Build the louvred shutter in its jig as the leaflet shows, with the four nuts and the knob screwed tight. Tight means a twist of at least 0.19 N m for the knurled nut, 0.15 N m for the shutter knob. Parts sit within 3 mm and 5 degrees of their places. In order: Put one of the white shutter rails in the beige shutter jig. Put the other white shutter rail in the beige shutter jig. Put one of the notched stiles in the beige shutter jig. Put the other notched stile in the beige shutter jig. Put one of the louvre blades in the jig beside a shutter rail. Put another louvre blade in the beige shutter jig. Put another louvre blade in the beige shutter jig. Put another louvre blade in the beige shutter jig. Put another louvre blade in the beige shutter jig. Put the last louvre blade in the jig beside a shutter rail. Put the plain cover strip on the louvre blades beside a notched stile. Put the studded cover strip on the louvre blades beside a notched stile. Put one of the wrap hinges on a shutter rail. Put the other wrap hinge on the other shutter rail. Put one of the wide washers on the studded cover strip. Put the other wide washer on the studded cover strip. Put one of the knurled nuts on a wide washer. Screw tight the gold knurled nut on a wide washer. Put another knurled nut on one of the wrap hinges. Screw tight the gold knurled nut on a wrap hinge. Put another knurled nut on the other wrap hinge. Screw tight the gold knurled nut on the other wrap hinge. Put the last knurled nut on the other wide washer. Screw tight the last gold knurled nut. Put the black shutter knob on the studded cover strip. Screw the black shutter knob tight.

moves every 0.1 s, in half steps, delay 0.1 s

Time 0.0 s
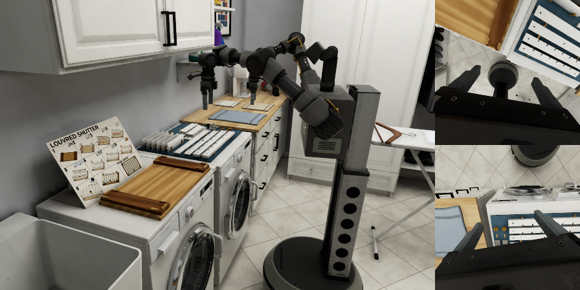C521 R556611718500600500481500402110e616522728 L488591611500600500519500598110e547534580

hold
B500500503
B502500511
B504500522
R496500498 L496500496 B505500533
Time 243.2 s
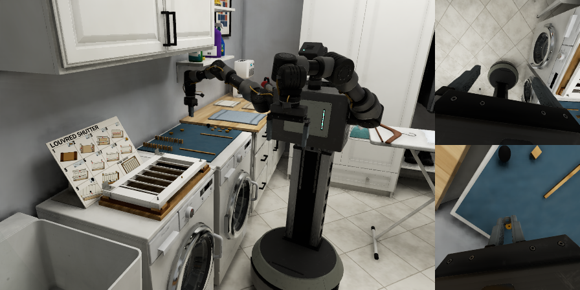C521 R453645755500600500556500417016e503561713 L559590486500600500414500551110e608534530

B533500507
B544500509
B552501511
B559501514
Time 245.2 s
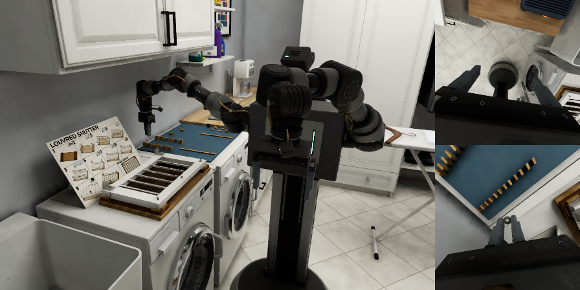C521 R400645657500600500566500425016e455560622 L539590404500600500408500540110e582534454

R505498474500496500500
R512498451500492500500
R516498429500486500500
R520498412500484500500
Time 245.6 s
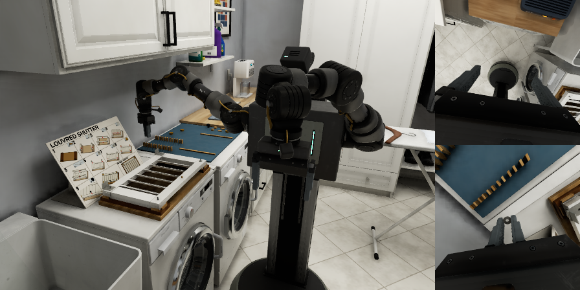C521 R401645650500600500569500428016e457558623 L539591404500600500408500540110e582534454

R523498392500480500500
R524500376498478500500
R527500368498476500500
R529500366498476500500
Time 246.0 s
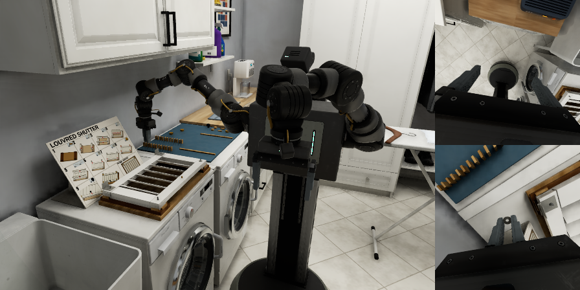C521 R405645627500600500579500439016e464551625 L539591404500600500408500540110e582534454

R530500365498474500500
R528500364498476498500
R528500364498476498500
R528500364498476498500
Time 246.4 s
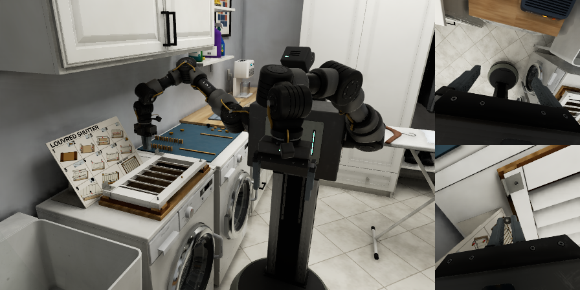C521 R411645600500600500588500453016e464549623 L539591404500600500408500540110e582534454

R527500366500476500500
R527502366500476500500
R528502364498474500500
R530500363498474498500
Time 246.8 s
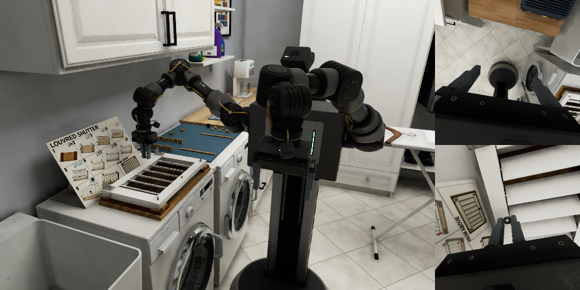C521 R416645573499600501595501469016e455550616 L539591404500600500408500540110e582534454

R530500365498476498500e438514424
R529500368500476500500e439514415
R530502379500478500500e443524417
R531500389498480500500e450532424
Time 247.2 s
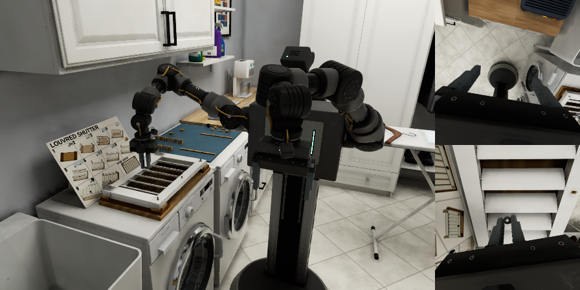C521 R422645545500600501599500486016e442553601 L539591404500600500408500540110e582534454

R530498397498480500500e459520419
R534498399498480500500e475484406
R540498398498482500500e490456396
R549498393498482500500
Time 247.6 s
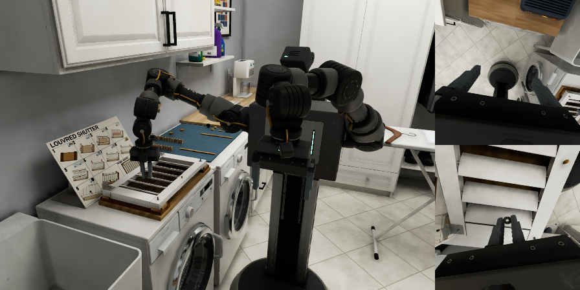C521 R428645525500600501600500500016e434556584 L539591404500600500408500540110e582534454

R555500392498482500500
R554506401498482500500
R548512419498484500500
R537518444496486498500
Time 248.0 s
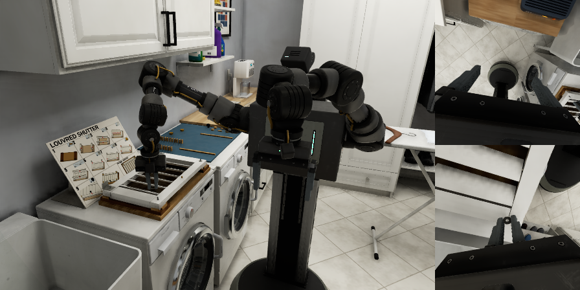C521 R439646504499600501599501512016e434546560 L539591403500600500408500540110e582534454

R524522465496490498500
R510516481
hold
hold
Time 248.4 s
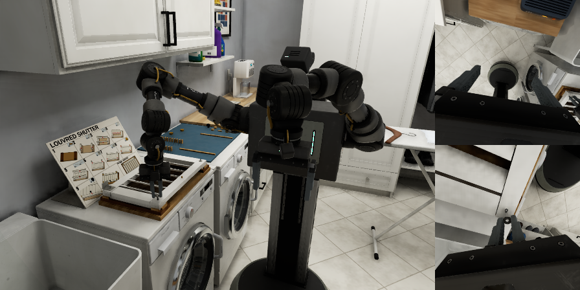C521 R443650497500600500598500518016e435546549 L539591404500600500408500540110e582534454

hold
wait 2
R500498502
hold
hold
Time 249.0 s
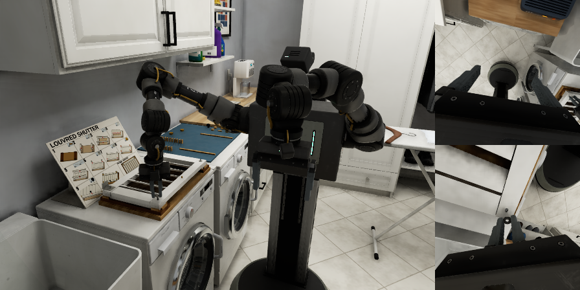C521 R443650498500600500598500518016e435546549 L539591404500600500408500540110e582534454

R500500500
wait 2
R499502510
R500506520
R500510520
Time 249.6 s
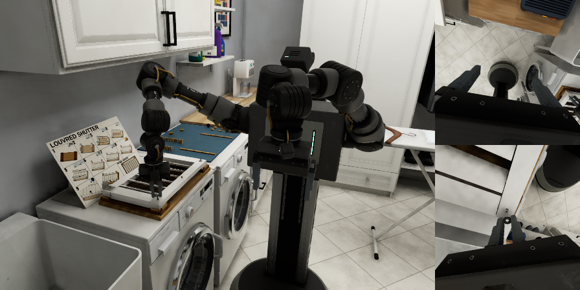C521 R443650498500600500598500518016e435546550 L539591404500600500408500540110e582534454

R501512512
R500512504
R500510500
R500510500
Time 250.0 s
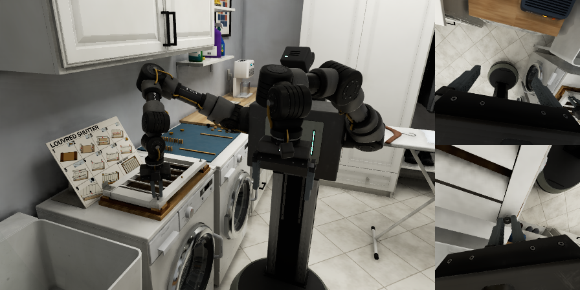C521 R443652501500600500598500518016e434548552 L539591404500600500408500540110e582534454

R500510500
R500512500
R500514500
hold
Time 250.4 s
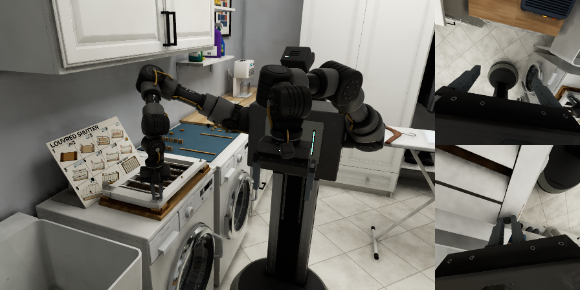C521 R443655501500600500598500518016e433549551 L539591404500600500408500540110e582534454

hold
hold
R500500500500500500515
R500500500502500500508
hold
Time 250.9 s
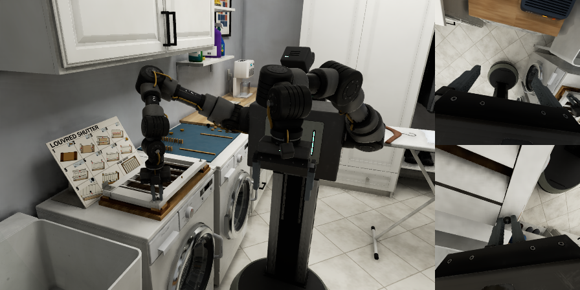C521 R443656501500600500598500518016e433550551 L539591404500600500408500540110e582534454

hold
R500498500
R502486500
R502474498
